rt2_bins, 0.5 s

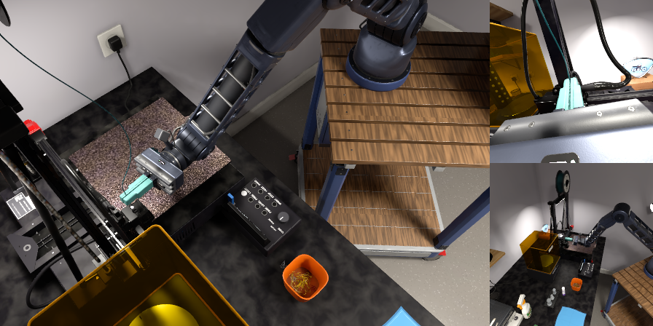R 806 505 255, 58 80 13, 81 -59 0, 1. Camera 538 904 1035, 2 -54 -84, -100 -4 0

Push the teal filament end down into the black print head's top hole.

0 129 128 117 128 128 128 254
